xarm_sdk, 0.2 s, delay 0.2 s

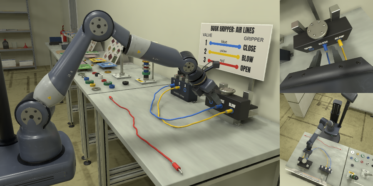R 733 -147 94, 67 -3 -74, -4 -100 -1, 36. Base. Camera 69 -842 411, 40 86 -30, 91 -42 0
arm.set_servo_cartesian([733.2, -146.6, 94.3, -179.6, -42.3, -2.9])
arm.set_gripper_position(281)
base.move(0.0, 0.0, 0.0)

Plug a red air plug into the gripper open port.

arm.set_servo_cartesian([654.5, -189.6, 108.8, -179.5, -42.3, -24.3])
base.move(0.2, 0.0, 0.0)
